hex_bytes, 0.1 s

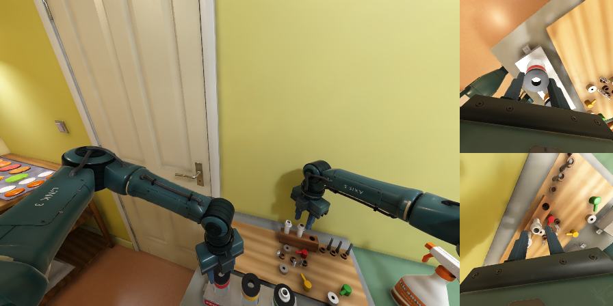R 265 456 400, 0 100 0, 45 0 -90, 35. L -24 472 244, 1 100 1, 89 -1 45, 47. Base. Camera 590, 0 42 91, 100 0 0

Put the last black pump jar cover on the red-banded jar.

8007FB80E800800800AE58008008007F78017E36EC800800800
